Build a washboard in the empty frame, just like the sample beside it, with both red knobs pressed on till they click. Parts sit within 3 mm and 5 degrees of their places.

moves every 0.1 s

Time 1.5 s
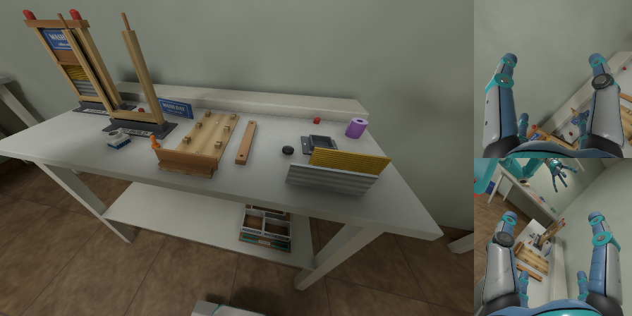C542 R558472303403507524524503597126t500427623i572500623m500572623r428500623e618518240 L432437319552507585586492449126t500573623i573500623m500427623r427500623e356486260 E510541

R500499499 L500499499
B499500502
B497500508
B494500517
B490500525
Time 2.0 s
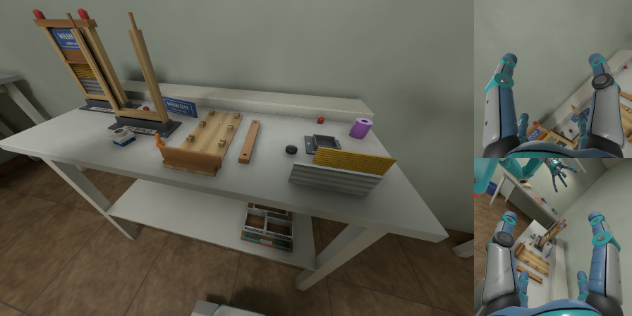C542 R558472303403507524524503597126t500427623i572500623m500572623r428500623e619518239 L432437319552507585586492449126t500573623i573500623m500427623r427500623e357486261 E510541

B487501533
R499498498 L499498497 B485502541
R499499501 B482502549
B479503559
L499499499 B476503568
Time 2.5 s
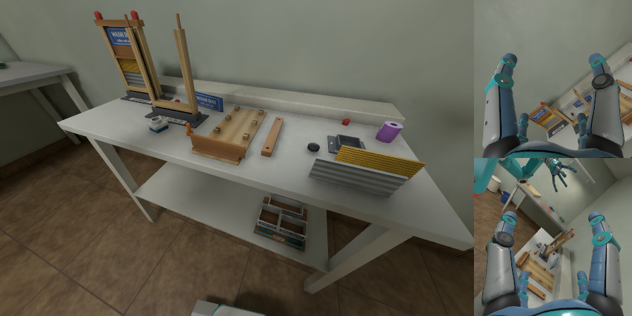C542 R557472303403507524524503597126t500427623i572500623m500572623r428500623e619518239 L432437319552507585586492449126t500573623i573500623m500427623r427500623e357486263 E510541

B474504579
R499499500 L499499499 B473505590
B471505599
R499499500 B470505605
L500498498 B469506607
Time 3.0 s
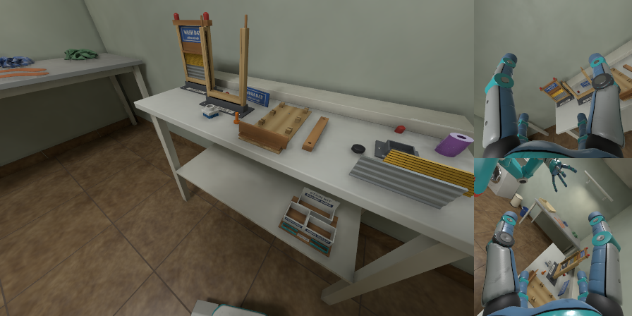C542 R557472303403507524524503597126t500427623i572500623m500572623r428500623e619518239 L432437318552507585586492449126t500573623i573500623m500427623r427500623e358487266 E510541

L500498500500499500500 B469508609
R500499500500499500500 L500499500 B469508611
B470509611
L500499500 B470510611
R500499501 B470511611
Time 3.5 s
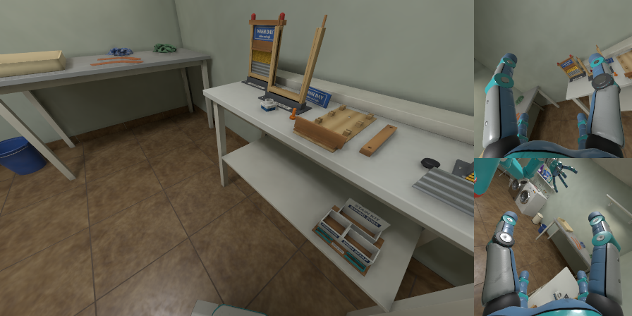C542 R557472303403507523523503597126t500427623i572500623m500572623r428500623e619518238 L431437318551507586586492450126t500573623i573500623m500427623r427500623e358486266 E510541

B470512609
B471514606
B472515603
B473516599
B474518594
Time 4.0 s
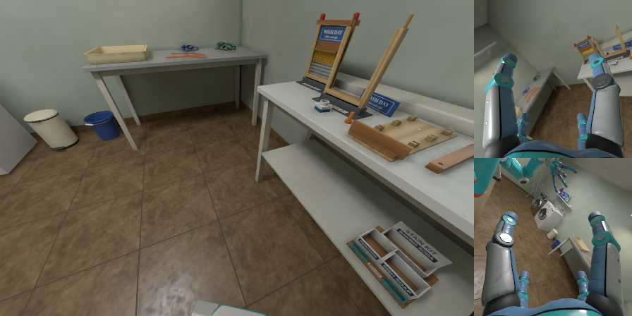C542 R557472303403507523523503597126t500427623i572500623m500572623r428500623e619518239 L431437318551507586586492450126t500573623i573500623m500427623r427500623e357486264 E510541

B476519587
R501499500 L501499501 B479520581
B481521576
B483522569
R500499499500501500500 B485523561
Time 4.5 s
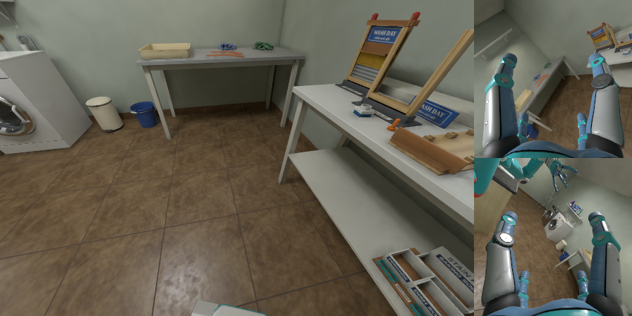C542 R557471303403507523523503597126t500427623i572500623m500572623r428500623e619518240 L431437318551507586586492450126t500573623i573500623m500427623r427500623e357486262 E510541

B488524553
L500499501500501500500 B491525542
B495526528
R501499500 L501500501 B501527515
R501499500 L501500501 B513527506
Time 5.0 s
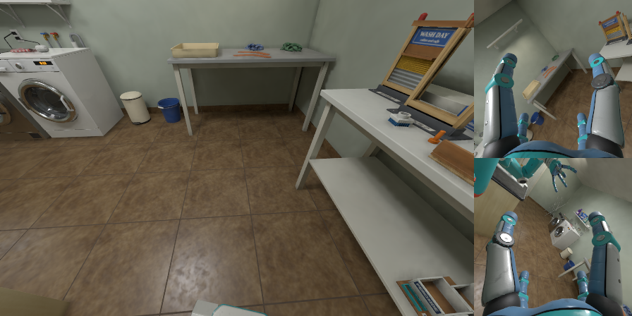C542 R557471303403507524524503597126t500427623i572500623m500572623r428500623e618518239 L432437318552506585586492449126t500573623i573500623m500427623r427500623e357487261 E510541

L501500503 B526527495
R502501505 L502500506 B537526496
B546525501
B552525504
B556525505
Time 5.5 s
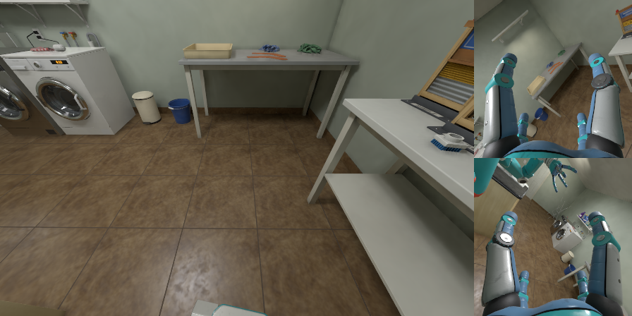C542 R558471303403507524524503597126t500427623i572500623m500572623r428500623e618518236 L432437319552507585586492449126t500573623i573500623m500427623r427500623e356486258 E510541

B558524506
B555524506
B549524502
B540524497
B529525492
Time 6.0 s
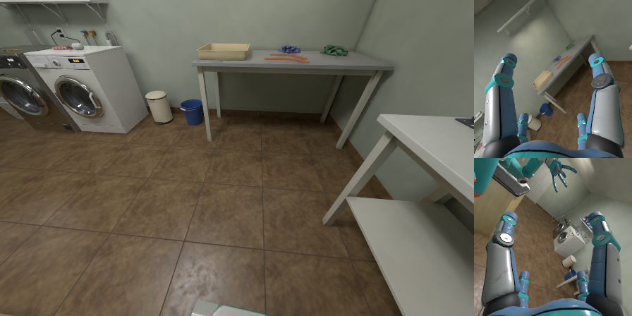C542 R558472303403507524524503597126t500427623i572500623m500572623r428500623e618518237 L432437319552507585586492449126t500573623i573500623m500427623r427500623e356486258 E510541

B517525486
B506526479
R500498496 L500498496 B503526471
B505524474
B511523464
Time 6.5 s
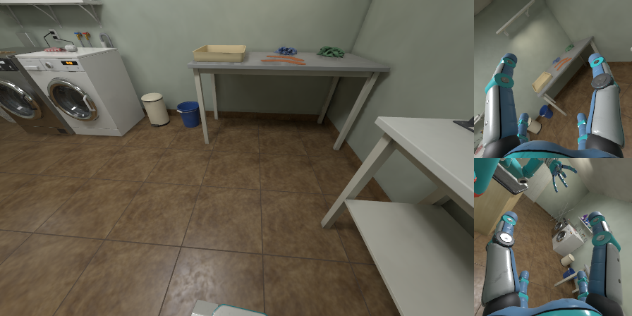C542 R558472303403507524524503597126t500427623i572500623m500572623r428500623e618518240 L432437319552506585586492449126t500573623i573500623m500427623r427500623e356486260 E510541

L500500503 B517523446
B521521428
R502499499 L502499501 B525519417
B529517409
B532515402
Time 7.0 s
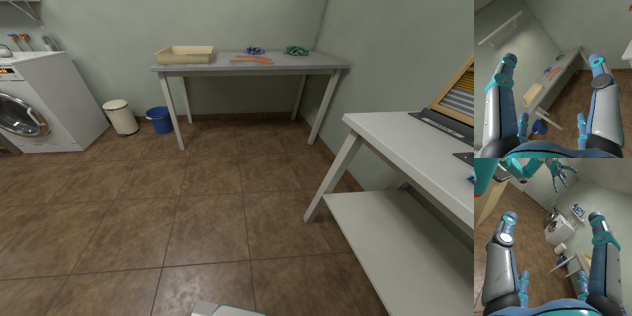C542 R558472303403507524524503597126t500427623i572500623m500572623r428500623e618518241 L432437319552507585586492449126t500573623i573500623m500427623r427500623e355486255 E510541

R501500500500501500500 L501499501 B535512396
B537509393
R501499500 B538506391
B538503390
B538500392
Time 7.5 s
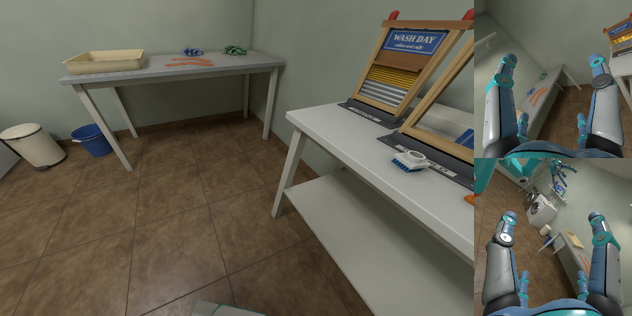C542 R558472303403507525525503597126t500427623i572500623m500572623r428500623e618518241 L432437319552507585586492449126t500573623i573500623m500427623r427500623e355486253 E510541

B538497400
B537493411
B535491423
R500499500 B533489441
B530487462
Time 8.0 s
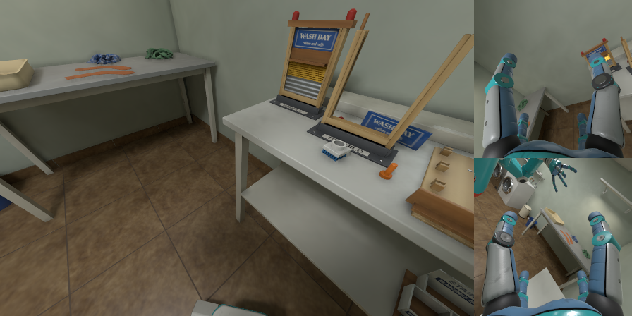C542 R558472303403507525525503597126t500427623i572500623m500572623r428500623e619518239 L432437319552507585586492449126t500573623i573500623m500427623r427500623e356486260 E510541

R499499500500499500500 L500498498 B525486478
L499499498 B519485486
R499498499 L498498497 B514483496
B509482506
hold
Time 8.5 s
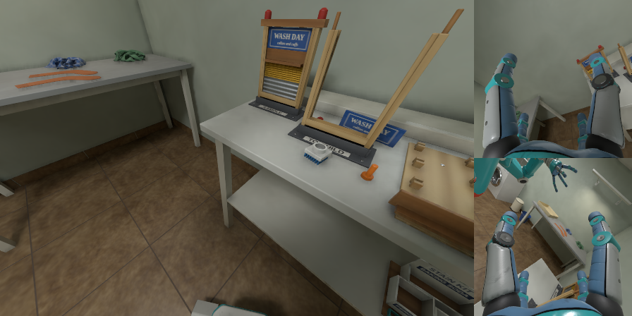C542 R558472303403507524524503597126t500427623i572500623m500572623r428500623e618518238 L432437319552507585586492449126t500573623i573500623m500427623r427500623e356486260 E510541

hold
hold
L501499499
hold
hold
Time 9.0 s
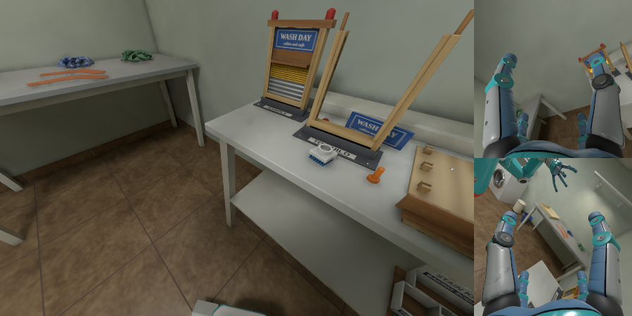C542 R558472303403507524524503597126t500427623i572500623m500572623r428500623e618518240 L432437319552507585586492449126t500573623i573500623m500427623r427500623e356486260 E510541

hold
B500500500 E497499
E481490
E452474
E418456
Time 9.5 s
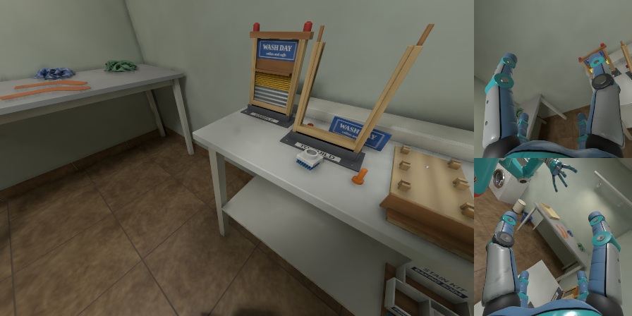C538 R549473309401507512513503599126t500427623i572500623m500572623r428500623e616519253 L422438310541507591591492459126t500573623i573500623m500427623r427500623e354487243 E503538

E388441
E369431
L500499501 E365428
R501499499 E374433
E397445
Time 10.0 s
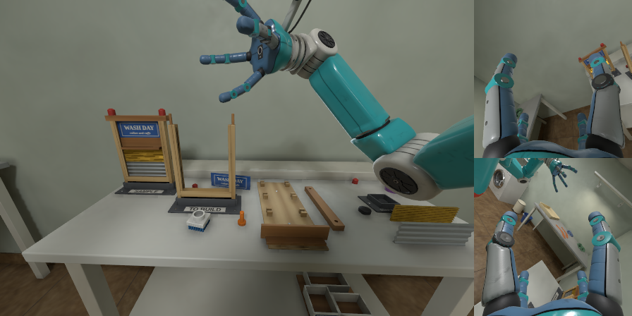C517 R487481321415507447447503585126t500427623i572500623m500572623r428500623e574527321 L388446242475507597596492526126t500573623i573500623m500427623r427500623e377495147 E464517

E432463
hold
hold
hold
hold
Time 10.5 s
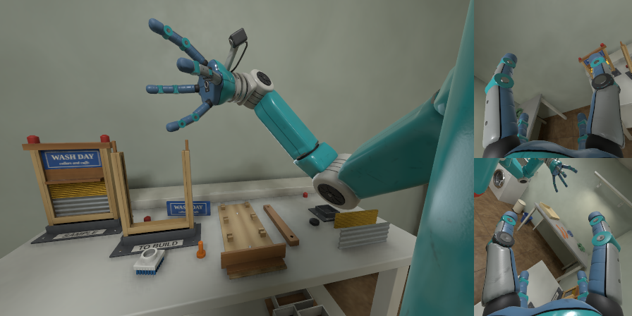C512 R470484318426507433433503574126t500427623i572500623m500572623r428500623e557530333 L387449223458507591590492542126t500573623i573500623m500427623r427500623e392498127 E454511

hold
hold
R500498499 L501499499
B503500494
B510500481
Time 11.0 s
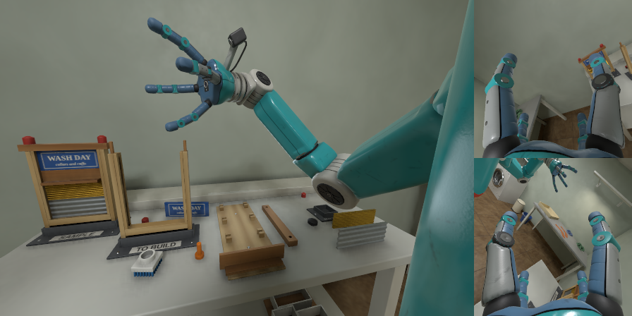C512 R470483318426507433433503574126t500427623i572500623m500572623r428500623e556530333 L387449222458506591590492542126t500573623i573500623m500427623r427500623e393498126 E454511

R500500501 B519499466
B526499454
L499500504 B530499447
R500499500 B532498446
B531497451
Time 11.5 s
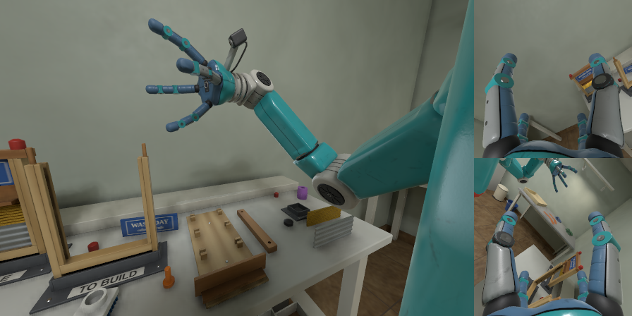C512 R470483318426508433433503574126t500427623i572500623m500572623r428500623e555530333 L387449223458507591590492542126t500573623i573500623m500427623r427500623e396498123 E454511

B527496462
L501498499 B519495477
B510493499
R501497496 L503498495
hold
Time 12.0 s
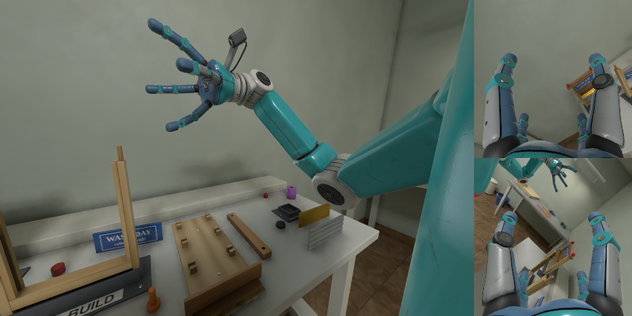C512 R470483318426507433433503574126t500427623i572500623m500572623r428500623e557530332 L387449222458507591590492542126t500573623i573500623m500427623r427500623e392498127 E454511

hold
hold
hold
L501498499
hold
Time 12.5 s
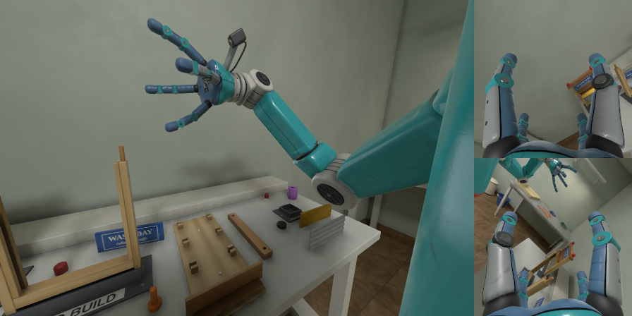C512 R470483318426507433433503574126t500427623i572500623m500572623r428500623e556530333 L387449223458507591590492542126t500573623i573500623m500427623r427500623e393498127 E454511

hold
hold
B500500500 E502502
E517509
E538519
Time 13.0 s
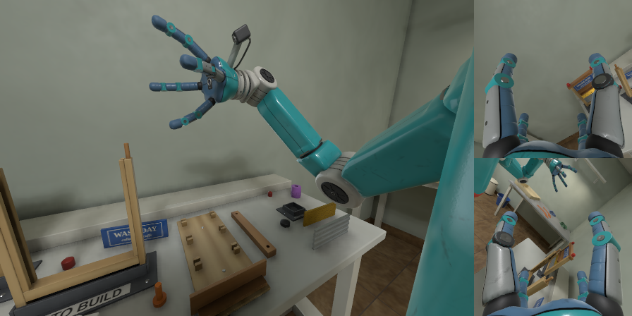C513 R472483318425507435435503576126t500427623i572500623m500572623r428500623e558529331 L387449224460507591591492541126t500573623i573500623m500427623r427500623e391497129 E455512

E550524
E542520
hold
hold
hold
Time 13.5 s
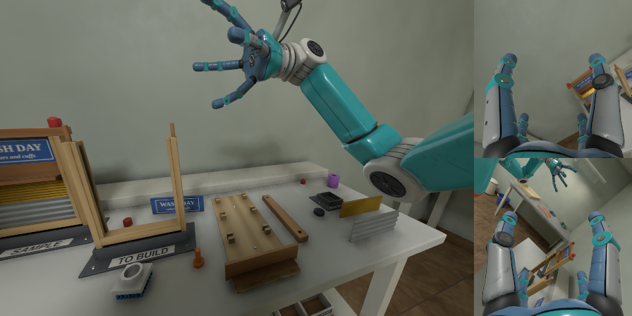C518 R489481322414507450450503587126t500427623i572500623m500572623r428500623e577527318 L388446245478507597597492523126t500573623i573500623m500427623r427500623e374495150 E465517

hold
hold
hold
R502499508501499499500t500502500i499500500m500499500r501500500
R505501516502499497500t500510500i490500500m500490500r510500500
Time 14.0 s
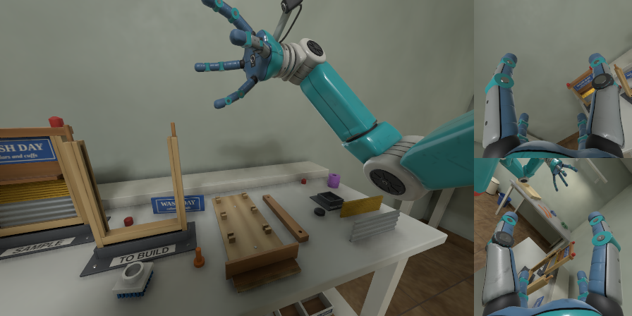C518 R490481324414509449449503586126t500429623i571500623m500571623r429500623e577527319 L388446246478507597597492523126t500573623i573500623m500427623r427500623e374495151 E466517

R514507523503498495500t500512500i488500500m500488500r512500500
R523514527505497493500t500510499i489500499m500489499r511500499
R531520527506496491500t500507499i490500499m500490499r510500499
R535523525507495489500t500506500i489500500m500489500r511500500
R537525522509494487500t500505500i488500500m500488500r512500500
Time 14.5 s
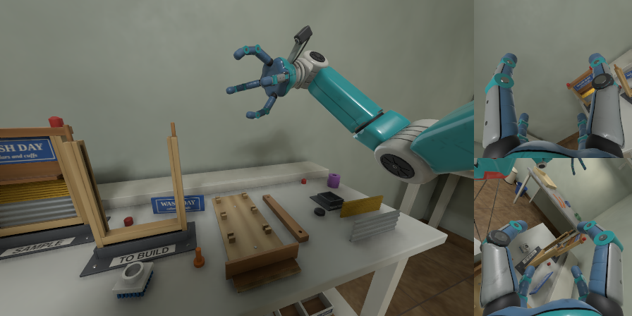C518 R505492338421528445444503583095t500444623i553500623m500553623r447500623e583520322 L388446246478507597597492523126t500573623i573500623m500427623r427500623e374495151 E466517

R537526519510494487500t500506500i488500500m500488500r512500500
R536526517511494487500t500507500i488500500m500488500r512500500e525475503
R535525515511493486500t500508500i488500500m500488500r512500500e531466503
R535524513511493487500t500509500i488500500m500488500r512500500e530464501
R533524512511494487500t500509500i488500500m500488500r512500500e525468499
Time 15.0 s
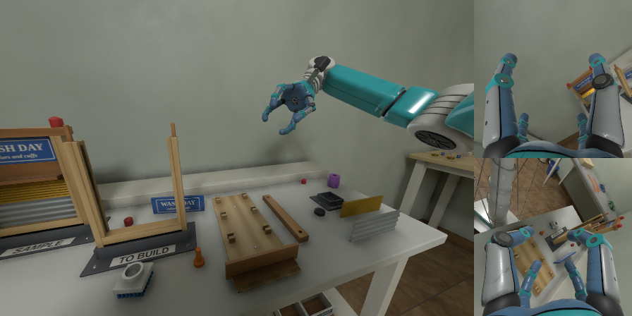C518 R526508347439557445434502575066t500456623i535500623m500535623r465500623e597505323 L388446246478507597597492523126t500573623i573500623m500427623r427500623e374495151 E466517

R533523511512494488500t500512500i490500500m500490500r510500500e521473497
R532523510512494488500t500512500i495500500m500495500r505500500e519473496
R532523508512494488500t500512500i496500500m500496500r504500500e517479494
R533523507513494489500t500503499i493500498m500493498r507500498
R533524507513493489500t500511496i479500492m500479492r521500492
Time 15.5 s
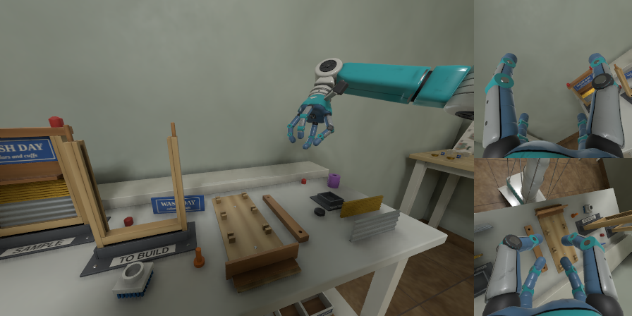C518 R544522352461580455426501567040t500470622i524500622m500524622r476500622e608493320 L388446246478507597597492523126t500573623i573500623m500427623r427500623e374495151 E466517

R534524506513493489500t500502499i497500499m500497499r503500499
R535525505514494489500t500511497i488500495m500488495r512500495
R535525504514494490500t500499502i511500504m500511504r489500504
R537527502514493490500
R538528500514493491500
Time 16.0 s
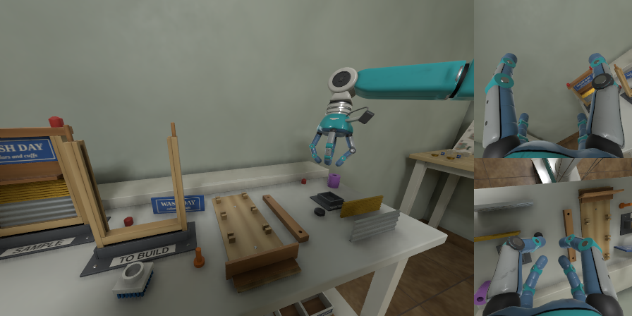C518 R563536354481594472419501558032t500476622i521500622m500521622r479500622e617488313 L388446246478507597597492523126t500573623i573500623m500427623r427500623e374495151 E466517

R539528498514494492500t500498501
R541528494513495492500e523487474
R539526488512495493500e522488473
R535523483510495494500e521499471
R527517481507497495500e519505471
